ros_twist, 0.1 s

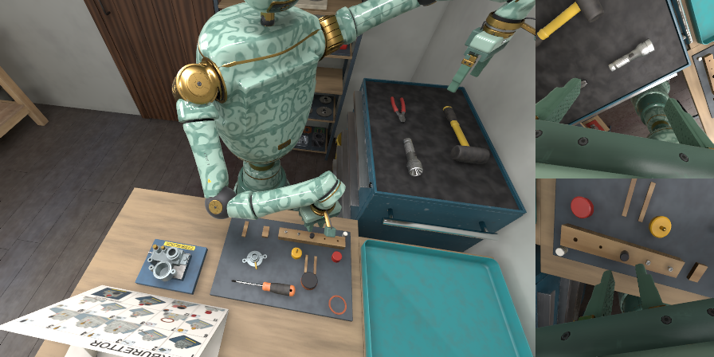R 433 -103 123, 0 1 -100, -29 -96 -1, 29. L 458 361 476, 0 0 -100, 0 -100 0, 110. Base. Camera 637 -446 867, -48 36 -80, 60 80 0

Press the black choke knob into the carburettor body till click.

right_twist: {linear: {x: 0.002, y: 0.000, z: -0.089}, angular: {x: 0.00, y: 0.00, z: 0.00}}
right_gripper: {position: 0.029}
left_twist: {linear: {x: 0.000, y: 0.000, z: 0.000}, angular: {x: 0.00, y: 0.00, z: 0.00}}
left_gripper: {position: 0.110}
cmd_vel: {linear: {x: 0.000, y: 0.000}, angular: {z: 0.00}}
